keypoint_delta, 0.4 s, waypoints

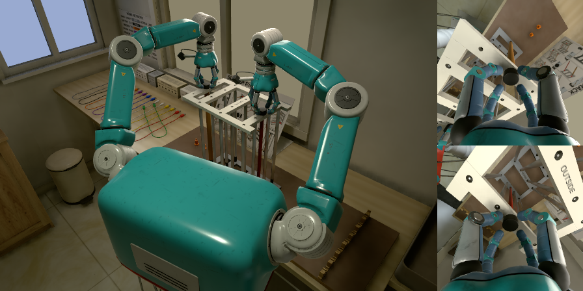R 125 513 867, 0 100 -1, 66 1 75, 38, tips 0 -25 123, 25 0 123, 0 26 123, -26 0 123. L -62 514 1064, -1 100 0, -68 -1 74, 38, tips 0 26 123, 25 0 123, 0 -26 123, -26 0 123. Base. Camera 946, -2 61 80, 100 3 0

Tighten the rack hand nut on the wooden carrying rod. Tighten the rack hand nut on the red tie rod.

R500503501548501490451501508t500504500i496500500m500496500r503500500 L499504501487499451516499546t500496500i496500500m500504500r504500500 B500500500
